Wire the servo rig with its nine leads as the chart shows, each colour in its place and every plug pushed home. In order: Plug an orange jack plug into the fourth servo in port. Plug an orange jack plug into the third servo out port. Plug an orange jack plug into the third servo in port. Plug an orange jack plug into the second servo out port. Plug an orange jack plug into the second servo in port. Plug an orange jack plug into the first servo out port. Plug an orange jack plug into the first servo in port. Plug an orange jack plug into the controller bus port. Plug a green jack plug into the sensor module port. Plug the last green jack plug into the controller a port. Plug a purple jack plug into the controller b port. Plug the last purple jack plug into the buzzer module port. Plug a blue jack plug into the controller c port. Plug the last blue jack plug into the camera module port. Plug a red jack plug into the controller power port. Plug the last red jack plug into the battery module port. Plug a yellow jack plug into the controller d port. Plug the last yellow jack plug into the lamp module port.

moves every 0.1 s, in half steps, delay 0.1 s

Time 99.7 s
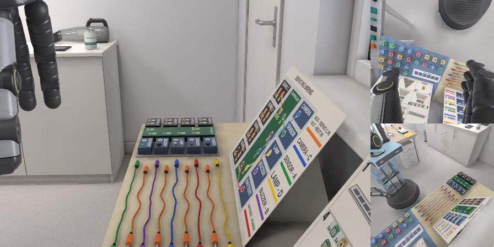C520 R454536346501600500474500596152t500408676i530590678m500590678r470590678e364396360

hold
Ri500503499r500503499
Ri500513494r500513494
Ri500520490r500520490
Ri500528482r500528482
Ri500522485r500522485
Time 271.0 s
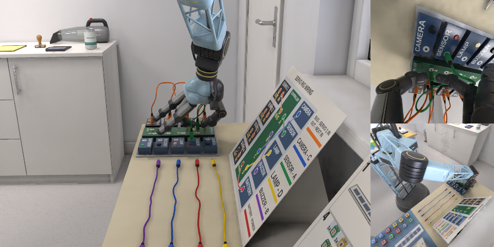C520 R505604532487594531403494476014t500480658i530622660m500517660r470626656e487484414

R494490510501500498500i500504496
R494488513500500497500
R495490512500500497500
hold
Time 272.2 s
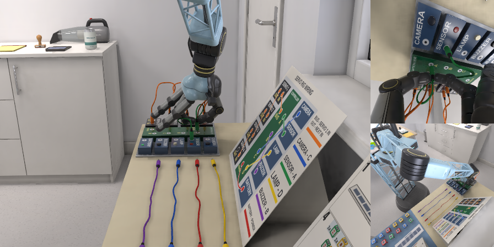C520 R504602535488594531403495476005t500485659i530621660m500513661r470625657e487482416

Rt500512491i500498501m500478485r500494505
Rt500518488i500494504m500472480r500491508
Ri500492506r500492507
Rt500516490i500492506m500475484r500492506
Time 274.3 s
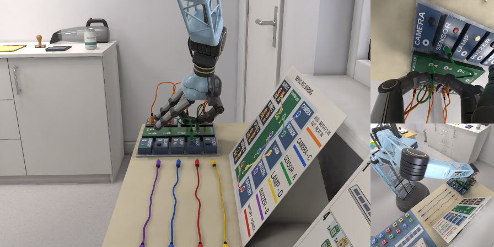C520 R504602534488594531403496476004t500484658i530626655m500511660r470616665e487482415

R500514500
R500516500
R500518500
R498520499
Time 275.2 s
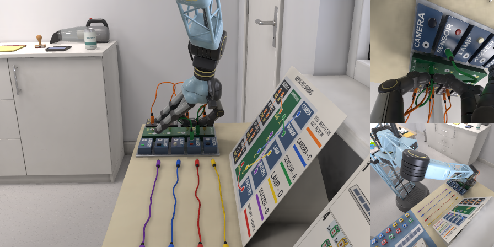C520 R504604534488594531403496476004t500484658i530626655m500512660r470616664e487483416

R498504499t500499500m500501500
R498500499t500498500
R500494500t500498500m500502500r500499501
R500476500t500496500m500504500
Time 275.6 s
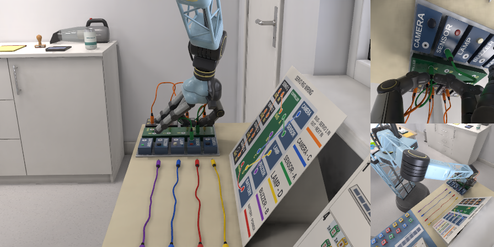C520 R504604534488594531403495476006t500483658i530626655m500512660r470616665e487483416

R500456500t500496500m500504500r500501499
R501430498t500498500i500499501r500505496
R497414495500502500500t500501500r500507494
R480416472494512498500t500501500r500507494
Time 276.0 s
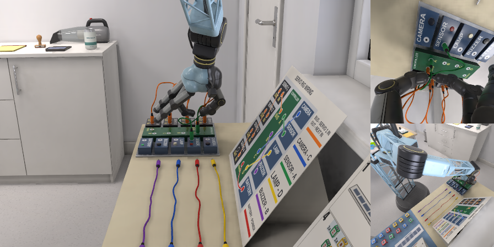C520 R504593533489594531403496477013t500479658i530626656m500516660r470618663e486478414

R461436442487522497500m500501500r500504496
R446472416481530497500i500500501r500504496e474398478
R437504402477534499500r500504496e475410489
R432520396476538500500e474418499
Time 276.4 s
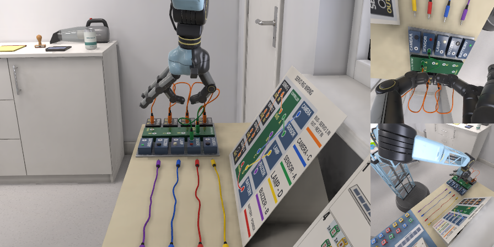C520 R495584520496597523400497494013t500480658i530626656m500517660r470620661e482457409

R432520396476538500500e475428507
R435526398475536502500e481448510
R442538405476532503500e491472511
R460562428483522504500
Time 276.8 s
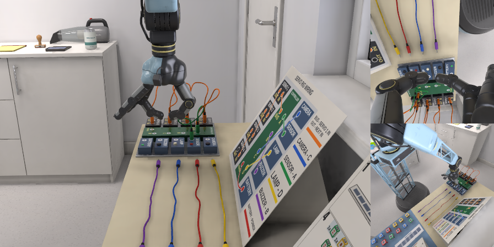C520 R480590496500600505403499525013t500480658i530625657m500517660r470620661e477441410

R475578452490512502500
R490576475
R498556487
R500530494499500502500
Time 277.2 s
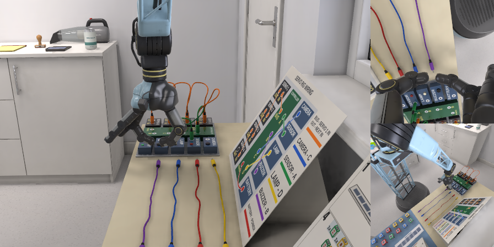C520 R477604490499600502405499530013t500480658i530625657m500517660r470620661e479447413

R500510497
hold
hold
hold
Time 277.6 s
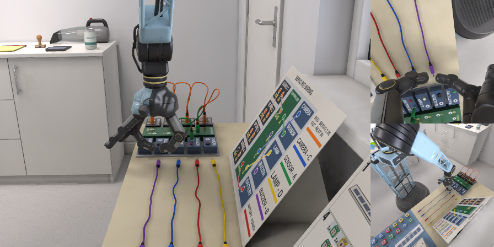C520 R477606489498600501405498530013t500480658i530625657m500517660r470620661e480450413

R500518500
R498536499
R498548499e513542509
R501546498e512542508
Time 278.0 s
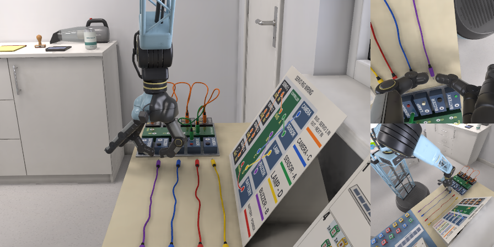C520 R477611489498600501405498530013t500480658i530625657m500517660r470620661e481453414

R501536498e509532508
R498524499e505518507
Re502508504
R500504500
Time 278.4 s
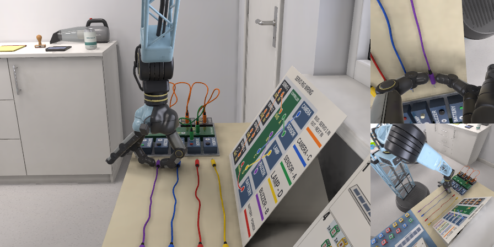C520 R477617489498600501405498530013t500481657i530625657m500517660r470620661e483459416

R500504500t500500501
hold
Rt500501501m500499500
R500504500500500500500t500504501m500496501
hold
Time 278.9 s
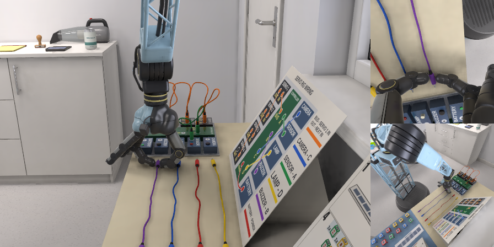C520 R477618489499600501405498530012t500481657i530625657m500517660r470620661e483459416

Rm500496501
Rt500501499i500499501m500496498r500504496
Rt500507495i500496504m500485491r500501499
Rt500514491i500493506m500476483r500497502
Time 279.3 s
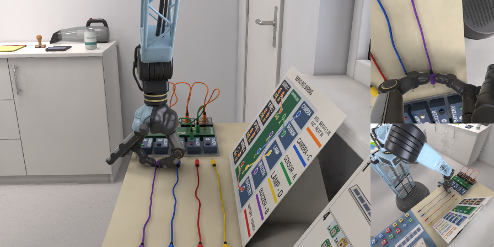C520 R477618489499600501405499530005t500484656i530624657m500513659r470620661e483459416

Rt500516490i500491507m500474482r500494505
R497498500t500516491i500490508r500494505
R499484502t500516491i500493505m500475484r500496503
R500470503497500500500i500497502r500496503
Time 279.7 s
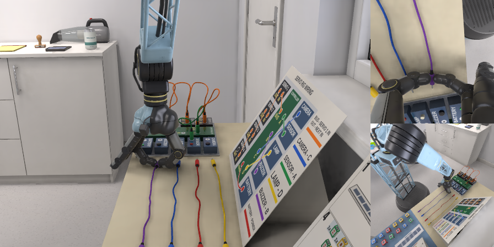C520 R477618489499600501405498530003t500486656i530611668m500512658r470612667e483459416

R502466504489496504500i500498501m500474483
R501472511479490506500i500497502r500497502
R501480517472486508500i500495503
R501486517467484508500
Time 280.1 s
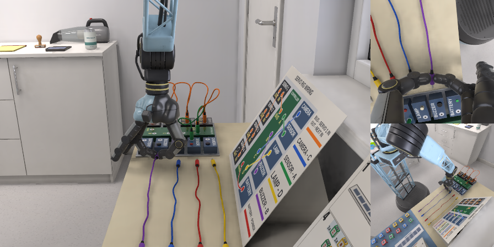C520 R477611490496600491403499526002t500486656i530608670m500512659r470608670e483455420

R501488517464484508500
R501490517462484507500i500497501r500499500
R500490516464484505500
R500490516463484503500t500516490i500497502r500498501
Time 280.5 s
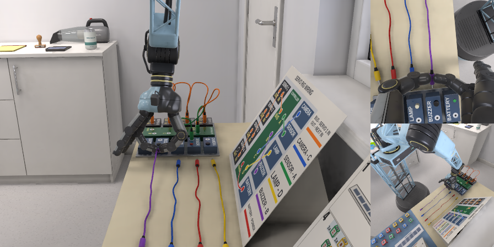C520 R477609492493594466401498515002t500486656i530603673m500512659r470607671e483457437

R501490517463484503500i500495502r500495503
R501490517463486503500
R501492514467486501500i500498501
R501492511474488499500i500496501r500498501
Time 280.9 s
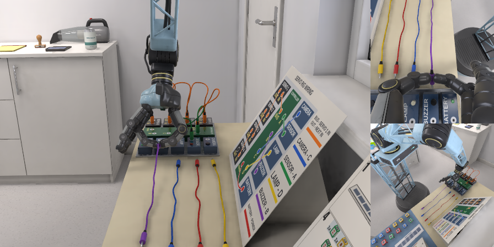C520 R477607495496583444400498504002t500486656i530598675m500512659r470603673e481462456

R500494506484494500500
hold
Rr500499500
hold
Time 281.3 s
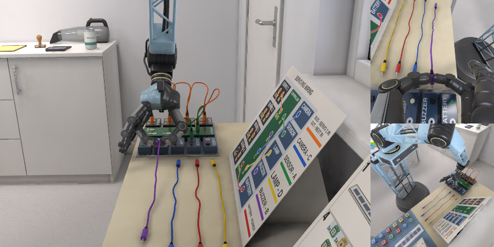C520 R477605496498577436400498501002t500486656i530594676m500512659r470601674e479465465

Rr500498501
Rr500497501
hold
Ri500512494r500516490
Ri500518490
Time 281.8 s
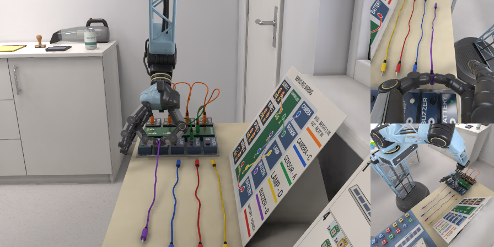C520 R477605496498577436400498500002t500486656i530594676m500512659r470597675e479465465

Ri500518490r500517489
Ri500517489r500516487
Ri500513491r500513490
Ri500511491
